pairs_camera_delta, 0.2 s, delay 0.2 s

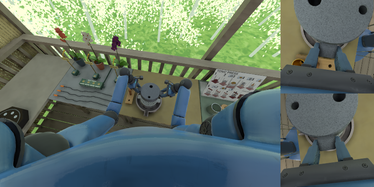R 188 3 801, -52 29 81, 21 -87 45, 40. L -14 -35 823, 43 49 76, -21 87 -44, 40. Base. Camera 1689, 0 -46 -89

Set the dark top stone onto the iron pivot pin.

R: position x=+1 y=+20 z=+33 rotation rx=+0.1 ry=+0.1 rz=-0.2 grip=-40 | L: position x=-1 y=+19 z=+33 rotation rx=+0.1 ry=+0.2 rz=+0.0 grip=-10 | base forward=+0 left=+0 turn_left=+0.0
